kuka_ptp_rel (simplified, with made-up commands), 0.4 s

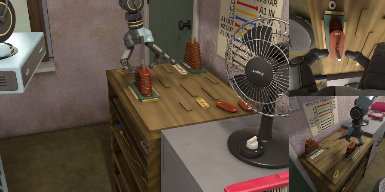R joints -63 41 -27 119 28 20 3, 530 351 118, 16 -4 -99, 96 23 14, 46, tips 0 -36 158, 30 121 160, 0 33 160, -30 121 160. Torso joints 645. Camera 443 -1026 642, 6 90 -42, 100 -7 -1

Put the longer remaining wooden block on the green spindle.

PTP_REL {A1 7.41, A2 -3.07, A3 0.80, A4 0.69, A5 -1.70, A6 1.83, A7 -5.29}
GRIP(36.8)
SET_thumb({thumb_x 0.0, thumb_y 4.3, thumb_z -0.1})
SET_index({index_x 0.0, index_y 0.3, index_z 0.6})
SET_middle({middle_x 0.0, middle_y -5.1, middle_z 0.1})
SET_ring({ring_x 0.0, ring_y 0.9, ring_z -0.9})
